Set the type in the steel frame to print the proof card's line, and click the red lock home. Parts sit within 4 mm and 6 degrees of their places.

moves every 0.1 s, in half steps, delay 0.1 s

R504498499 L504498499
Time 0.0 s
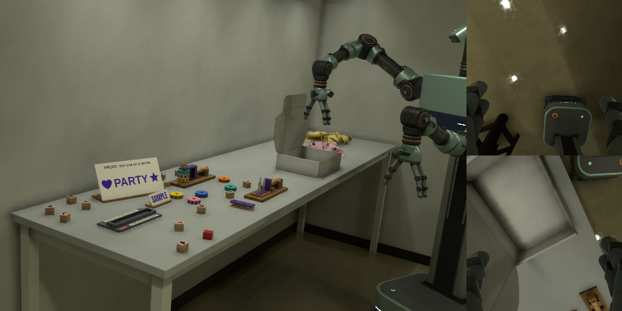C513 R601580835500600500553500415126t500425646i512574647m488574647e660493882 L649606659500600500447500585126t500575645i512426647m488426647e713573699

R504494499 L502494500
R502484502e497484494 L502484500e498482498
R502468502e497468496 L502470502e500468500
R504456501e497454494 L504456501e500456500
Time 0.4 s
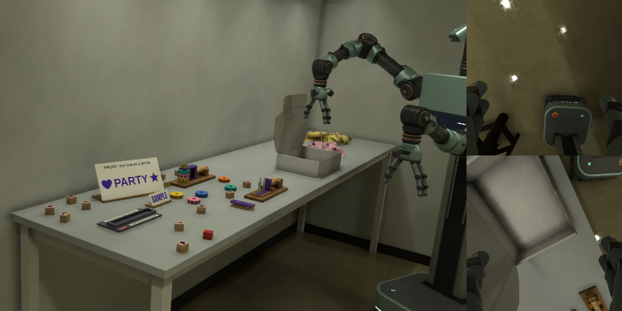C513 R601577835500600500553500415126t500425646i512574647m488574647e660490882 L649603659500600500447500585126t500575645i512426647m488426647e713570699

R506446499e499450494 L504448501e498450498
R504444499e501450494 L504446499e497450496
R502450500e499454494 L502452498e498452498
R502456500e497456494 L502456500e498454498
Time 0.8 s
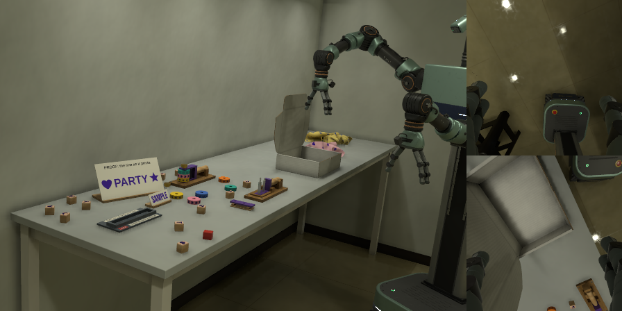C513 R601566835500600500553500415126t500425646i512574647m488574647e660480882 L649592659500600500447500585126t500575645i512426647m488426647e713561698

R504458501e497456494 L504458499e500456500
R504454501e497454494 L504454499e500454498
R504456499e497454494 L504456499e500454498
R504458499e497456493 L504460501e498456500
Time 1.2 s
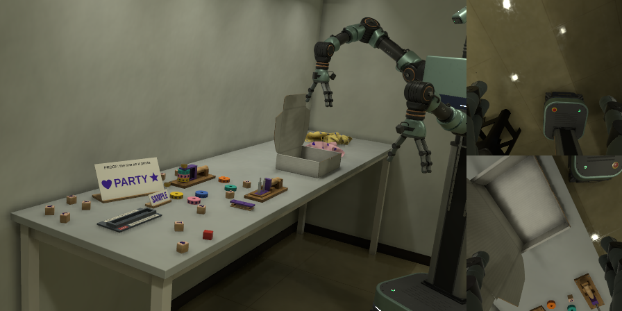C513 R601557835500600500553500415126t500425646i512574647m488574647e660472882 L649583659500600500447500585126t500575645i512426647m488426647e713552698

R504458499e497454494 L502460502e500456500
R504456501e497456494 L502456500e498454498
R504454501e497454494 L502454500e498452498
R504460501e495456495 L504462499e500456500
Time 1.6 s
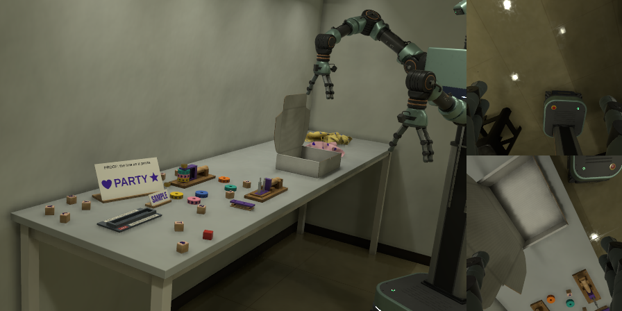C513 R601548835500600500553500415126t500425646i512574647m488574647e660463882 L649574659500600500447500585126t500575645i512426647m488426647e713543699

R504472499e493462493 L504474499e502464500
hold
hold
hold
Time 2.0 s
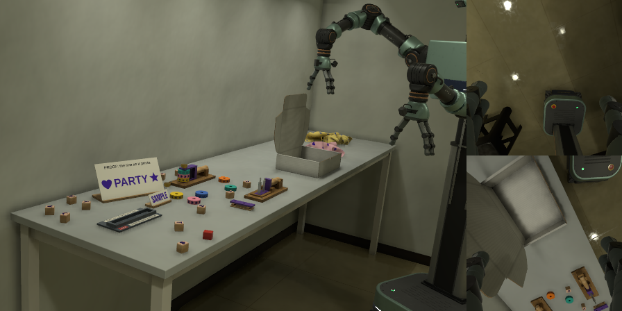C513 R601545835500600500553500415126t500425646i512574647m488574647e659458882 L649571659500600500447500585126t500575645i512426647m488426647e713538699

hold
L504494501
hold
B502501499
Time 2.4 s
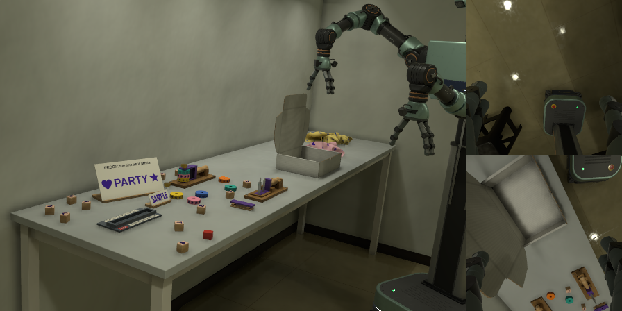C513 R601545835500600500553500415126t500425646i512574647m488574647e660458882 L649571659500600500447500585126t500575645i512426647m488426647e713539699

B506504496
B511507493
B516509490
B521512488
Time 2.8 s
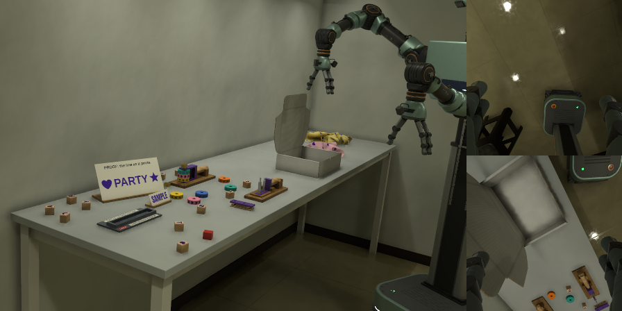C513 R600545834500600500551500414126t500425646i512574647m488574647e659458879 L644571657500600500449500586126t500575645i512426647m488426647e709538695

B525515485
B530517482
L504498499 B535519479
B538521477
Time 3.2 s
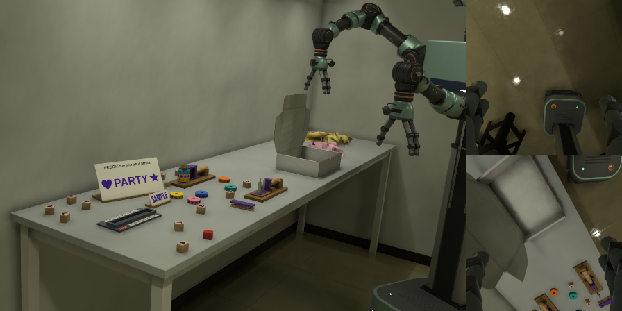C513 R595545829500600500547500412126t500425646i512574647m488574647e656458872 L631571651500600500453500588126t500575645i512426647m488426647e697538685

B542524474
B546526471
B549528470
B552529468
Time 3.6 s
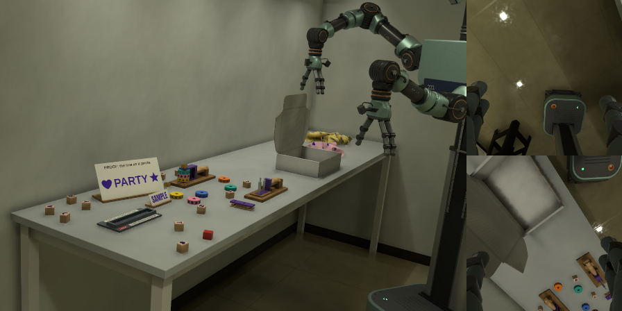C513 R588545824500600500539500408126t500425646i512574647m488574647e652458861 L608571642500600500461500592126t500575645i512426647m488426647e677538671

B554530467
B558532465
B560533464
B563534462
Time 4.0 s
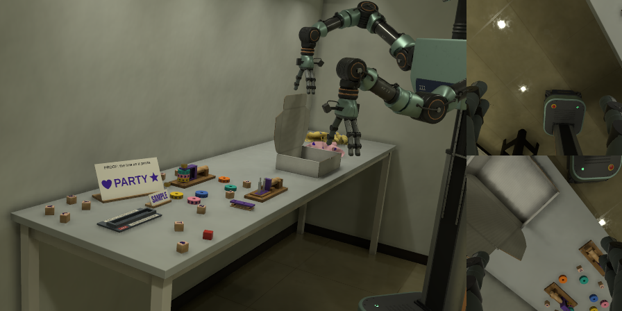C513 R577545817500600500530500404126t500425646i512574647m488574647e645458847 L579571635500600500471500596126t500575645i512426647m488426647e651538656

B563535461
B566536459
B565536460
B566536460
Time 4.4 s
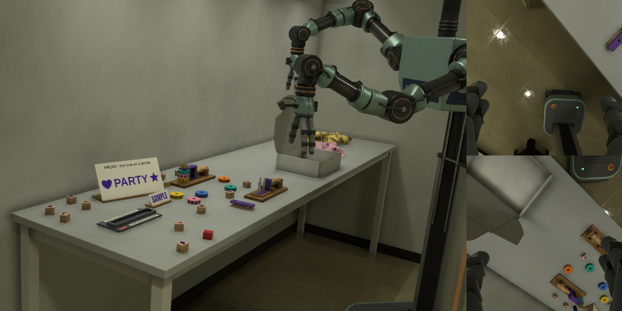C513 R565545810500600500518500402126t500425646i512574647m488574647e636458833 L545571629500600500482500598126t500575645i512426647m488426647e619538643

B567537460
B567537459
R502498500 B567536460
B566536460
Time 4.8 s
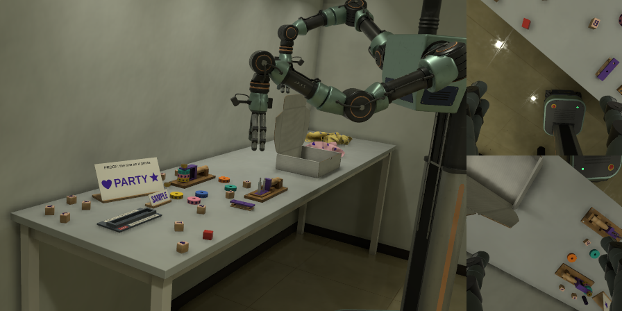C513 R552545806500600500506500400126t500425646i512574647m488574647e625458819 L510571628500600500494500600126t500575645i512426647m488426647e585538633

B563535462
B563535461
B560533463
B557531465
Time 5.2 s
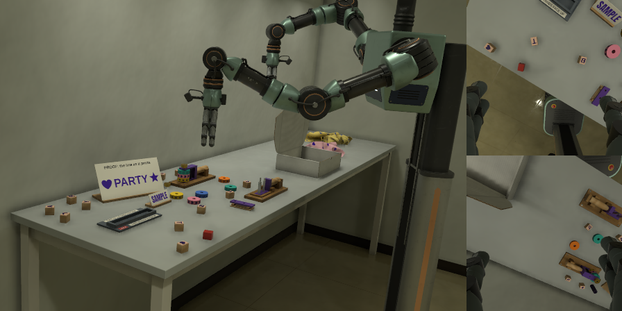C513 R538545803500600500495500400126t500425646i512574647m488574647e614458808 L477571631500600500505500600126t500575645i512426647m488426647e553538627

B556531466
B553530468
B549527470
B546525472
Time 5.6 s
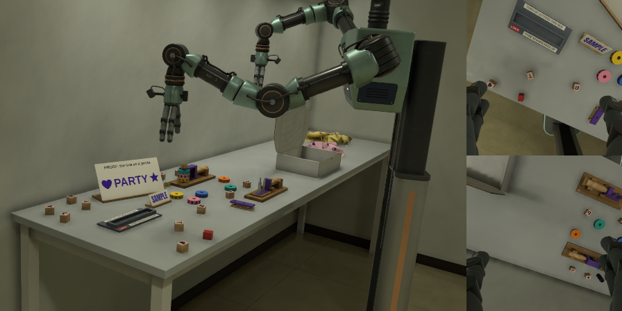C513 R527545801500600500485500401126t500425646i512574647m488574647e602458800 L449571636500600500515500599126t500575645i512426647m488426647e524538625

B541523475
B538522476
B534520478
B529517482
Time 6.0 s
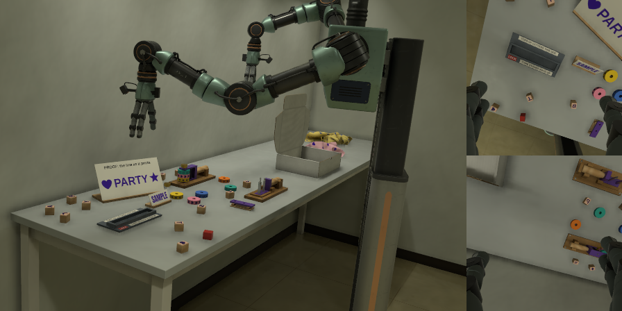C513 R519545801500600500478500402126t500425646i512574647m488574647e594459794 L430571642500600500522500598126t500575645i512426647m488426647e504539625

B525515485
B521512488
B516509491
B510506493
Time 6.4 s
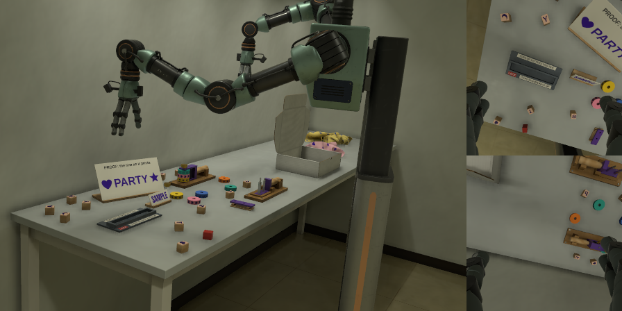C513 R513545801500600500475500403126t500425646i512574647m488574647e589458791 L419571645500600500525500597126t500575645i512426647m488426647e492539626

B505503496
hold
hold
hold
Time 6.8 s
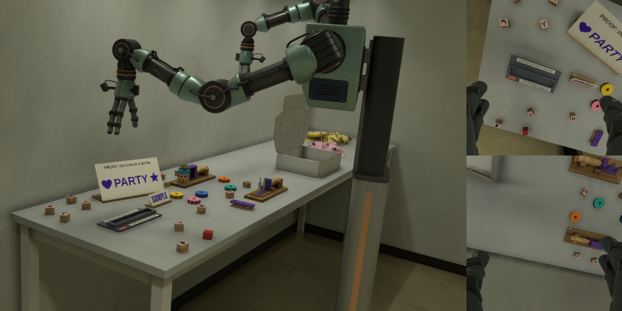C513 R514545801500600500474500403126t500425646i512574647m488574647e588459791 L418571646500600500526500597126t500575645i512426647m488426647e491539626

hold
hold
L499504486500500498500t500492500i500508500m500508500
L498510470499502496500t500488500i500512500m500512500
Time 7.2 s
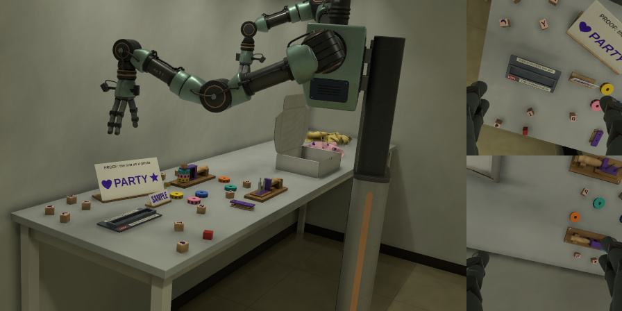C513 R513545801500600500474500403126t500425646i512574647m488574647e588458791 L417571646501600500526500597126t500573646i512428647m488428647e490538626

L497528431497504493500t500489500i500511500m500511500
L496546393495504487500t500491500i500511500m500511500
L501562365497504484500t500493500i500511500m500511500
L512570357499506486500t500494500i500511500m500511500
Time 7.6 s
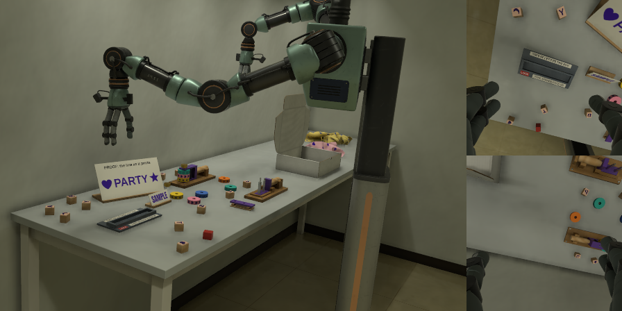C513 R514545801500600500474500403126t500425646i512574647m488574647e588458791 L417580626509600497529500596100t500560646i512443647m488443647e488539615

L529576362501506494500t500494500i500511500m500511500
L546576375502506502500t500494500i500511500m500511500
L563572393501506508500t500493500i500511500m500511500
L579574402501506508500t500492500i500511500m500511500
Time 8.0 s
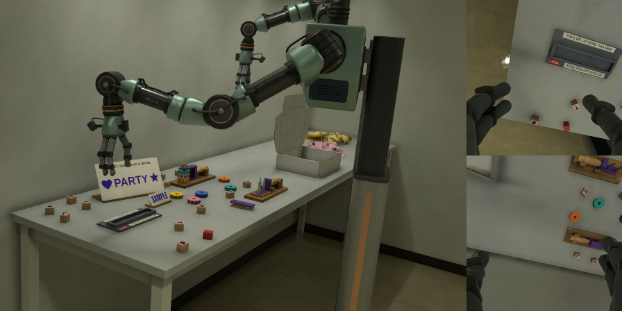C513 R513545801500600500474500403126t500425646i512574647m488574647e588458791 L425597600510599498533499594079t500553646i512456647m488456647e498552595

L594574417501506508500t500491500i500512500m500512500
L605574431503506507500t500491500i500512500m500512500
L618574447503506506500t500491500i500510500m500510500
L627570460503506506500t500491500i500506500m500506500
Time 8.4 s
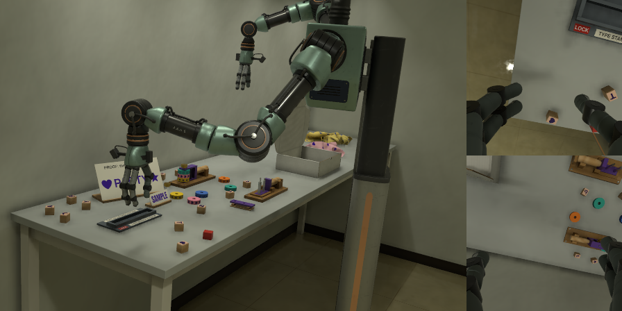C513 R513545801500600500474500403126t500425646i512574647m488574647e588458791 L446613585504600499537500593056t500542646i512469647m488469647e522564573

L629562474503506506500t500489500i500504500m500504500
L627556484503506504500i500501500m500501500
L594540493502504502500t500493498i500507498m500507498
L555522498t500497500i500501500m500501500
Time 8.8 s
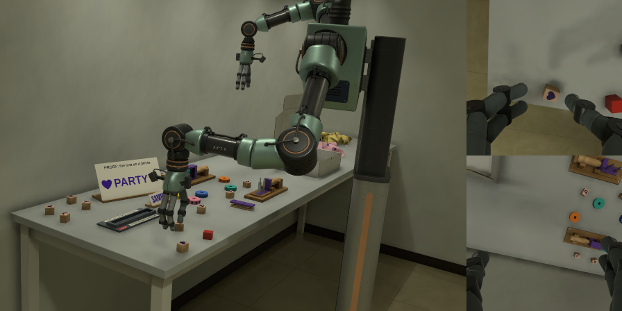C513 R514545801500600500474500403126t500425646i512574647m488574647e587458791 L471624581500600500541500591041t500532646i512473647m488473647e545561555

L524510500500500500500t500493498i500505499m500505499
Lt500498500i500497500m500497500
Lt500499500i500498500m500498500
hold
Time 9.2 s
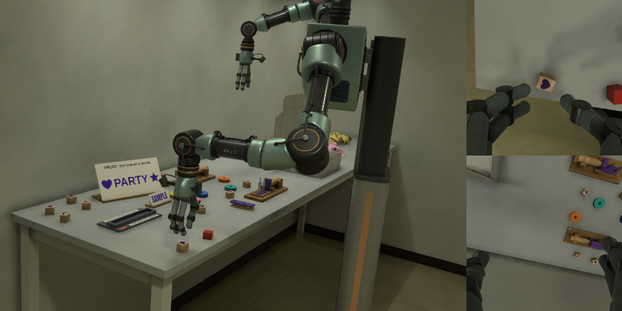C513 R513545801500600500474500403126t500425646i512574647m488574647e587458791 L473626581500600500541500591036t500528645i512474646m488474646e548560554

hold
hold
L502498498
L502498498
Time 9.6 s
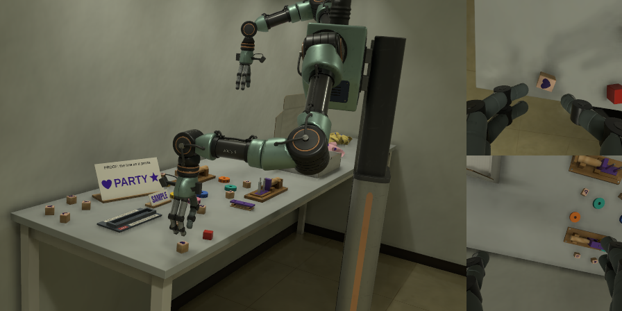C513 R514545801500600500474500403126t500425646i512574647m488574647e587458791 L474625581500600500541500591038t500528645i512474646m488474646e548560554

L504498497
hold
hold
hold
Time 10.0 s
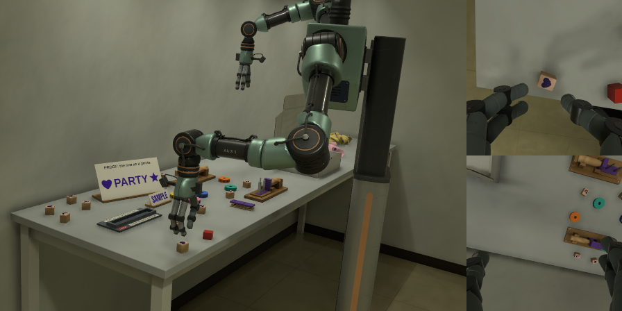C513 R514545801500600500474500403126t500425646i512574647m488574647e587458791 L474625581500600500541500591038t500528645i512474646m488474646e548559553

L502504500
L502510502
L502524502
L504536501
L504540501
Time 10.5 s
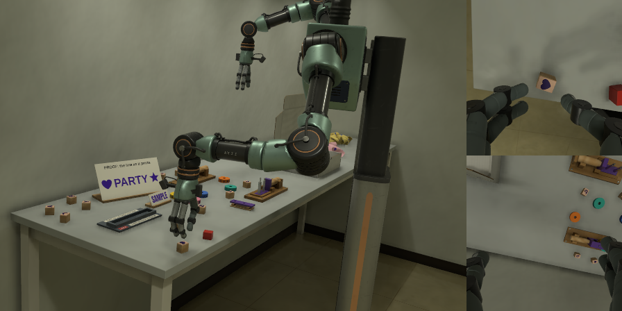C513 R513545801500600500474500403126t500425646i512574647m488574647e587458791 L474629581501600500541500591038t500528645i512474646m488474646e549562556

L502540500t500496500i500503500m500503500
L502528500t500489500i500511500m500511500
L502514500t500498500i500502500m500502500
Lt500498500i500502500m500502500
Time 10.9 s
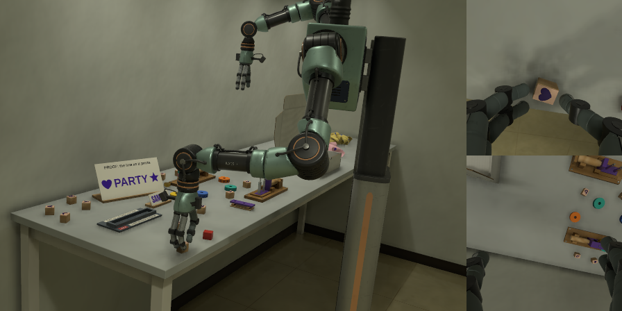C513 R513545801500600500474500403126t500425646i512574647m488574647e587458791 L474637581501600500541500591026t500522645i512479646m488479646e550565560

L500502498t500495500i500505500m500505500
Lt500495500i500504500m500504500
Lt500495500i500505500m500505500
L502498500t500498499i500502499m500500499
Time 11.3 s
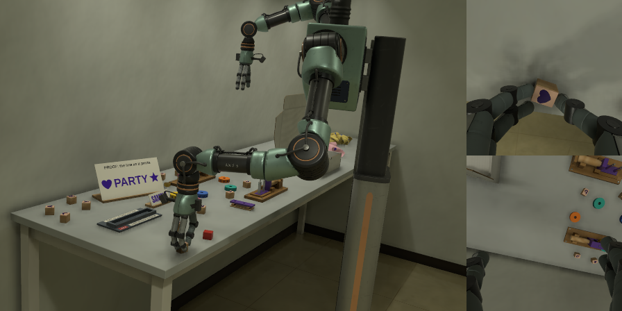C513 R514545801500600500474500403126t500425646i512574647m488574647e587458791 L474637581500600500541500591022t500520646i512480647m488482646e550565561

Lt500494498i500505498m500503499
L502496500t500491496i500508497m500505498
L502484500i500509497
L500468502500502502500t500491497i500510497m500505499
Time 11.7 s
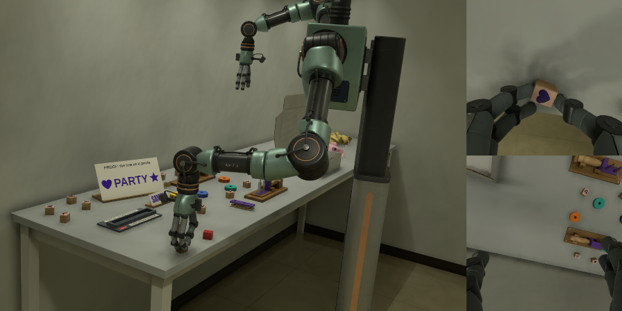C513 R513545801500600500474500403126t500425646i512574647m488574647e587458791 L474637581500600500541500591018t500518645i512480647m488486645e550565560

L491440516500514502500i500511497
L480422536502530502500
L464432568503548506500i500512497
L450460593503558507500i500513496
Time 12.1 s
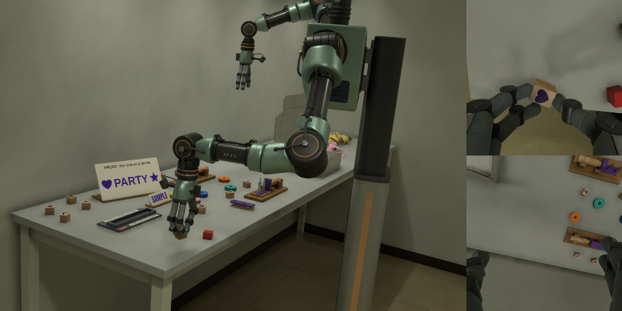C513 R514545801500600500474500403126t500425646i512574647m488574647e587458791 L471624586499600501555500584015t500517645i512479647m488489644e546565561

L441482609501564508500
L436492616502568510500
L437498618502568512500
L436498616500568512500
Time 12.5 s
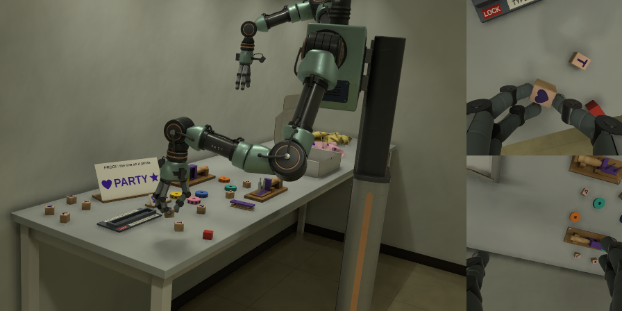C513 R513545801500600500474500403126t500425646i512574647m488574647e587458791 L458621610493600505587503550015t500517645i512479647m488490644e536575588

L436500616499568514500
L437502611499566514500
L443512600497564515500
L454522582496558513500
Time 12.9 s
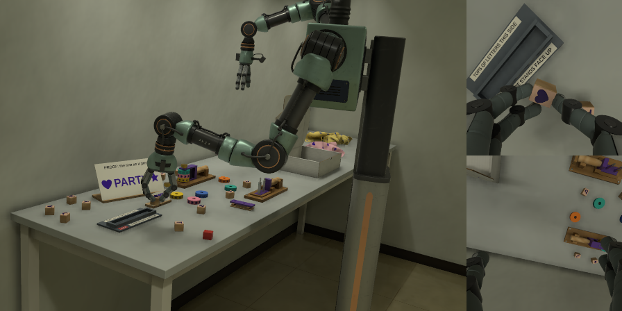C513 R514545801500600500474500403126t500425646i512574647m488574647e588458791 L444621634488599509599512504015t500517645i512479647m488490644e527575611

L470522557498542509500
L485514527499524506500
L495506507
hold
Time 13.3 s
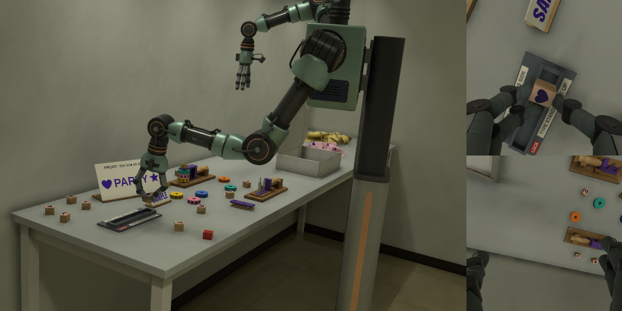C513 R513545801500600500474500403126t500425646i512574647m488574647e588458791 L438626645485598511596518477015t500517645i512479647m488490644e524573618

hold
hold
L504508497503498504500
L506516497505496507500
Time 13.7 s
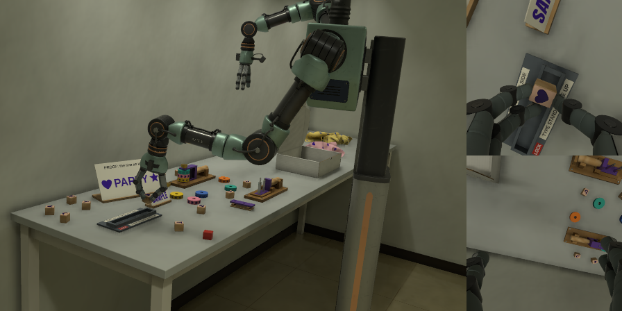C513 R514545801500600500474500403126t500425646i512574647m488574647e588458791 L438626645484598511596518477015t500517645i512479647m488490644e525573617

L505522495505496507500
L503524495
L504522497
L502518498
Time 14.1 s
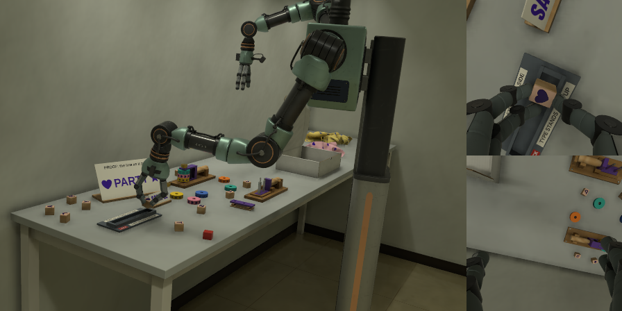C513 R514545801500600500474500403126t500425646i512574647m488574647e588458791 L439631645480597513595522480015t500517645i512479647m488490644e527574616

L504512497
L506506497500500498500
L504506501494500489500
L499508506488500480500
